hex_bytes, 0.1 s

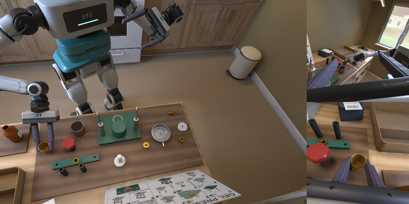R -376 820 302, 10 69 -71, -99 0 -14, 42. L -26 488 705, -75 8 -65, -62 -42 66, 128. Base. Camera 860, 10 81 58, 99 -12 0

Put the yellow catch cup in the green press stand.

8767DD7798148017EDB28800800800800800800000800800800
